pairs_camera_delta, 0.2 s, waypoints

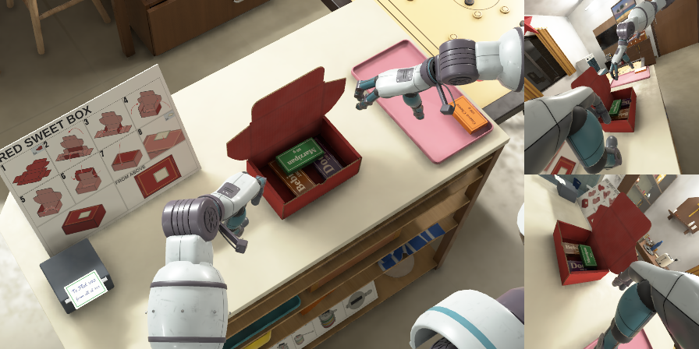R 308 -161 1836, 2 39 92, -97 -22 11, 119, tips 21 -15 151, 30 129 154, 6 131 154. L -28 81 1620, 15 40 91, -44 85 -30, 16, tips 24 -33 133, 26 -84 136, 9 -54 93. Base. Camera 1627, 1 -51 -86

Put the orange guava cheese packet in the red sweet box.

R: position x=+46 y=-8 z=+16 rotation rx=+0.2 ry=+5.1 rz=+7.8 thumb thumb_x=+0 thumb_y=+0 thumb_z=+0 index index_x=+0 index_y=+2 index_z=-1 middle middle_x=+0 middle_y=-1 middle_z=+0 | L: position x=+0 y=+0 z=+0 rotation rx=-0.1 ry=+0.0 rz=+0.0 grip=-1 thumb thumb_x=+0 thumb_y=+0 thumb_z=+0 index index_x=+0 index_y=+0 index_z=-1 middle middle_x=+0 middle_y=+0 middle_z=-1 | base forward=+0 left=+0 turn_left=+0.0
